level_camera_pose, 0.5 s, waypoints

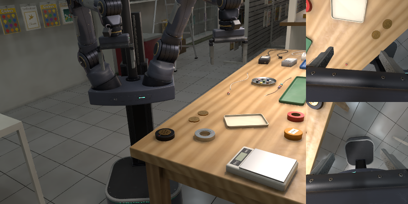R -161 258 1070, 0 100 0, -100 0 3, 110. L 271 271 1069, 0 100 0, -100 0 3, 110. Camera 495, -3 37 93, 100 9 0
R460564517500600500400500503110 L568568517500600500400500503110

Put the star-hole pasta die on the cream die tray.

L530585493500600500400500503059
